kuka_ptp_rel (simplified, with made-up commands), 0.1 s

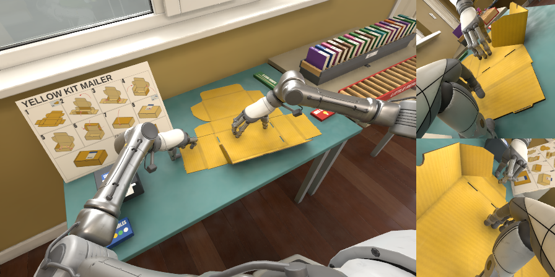R joints 41 28 -47 93 63 -61 -34, 640 -27 15, 16 3 -99, 10 99 4, 104, tips 9 -11 133, 25 108 136, 7 113 135, -11 113 131. L joints 31 49 -35 91 97 -52 -62, 639 240 10, 18 -24 -95, -20 94 -27, 24, tips 15 -23 121, 17 -79 123, 6 -47 80, -11 -43 71. Torso joints 647. Base. Camera 120 288 649, 64 -17 -75, -33 -94 -7

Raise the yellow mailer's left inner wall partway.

R: GRIP(89.8)
L: PTP_REL {A1 -0.02, A2 -0.09, A3 -0.17, A4 0.31, A5 -0.34, A6 0.22, A7 0.42}
L: GRIP(23.8)
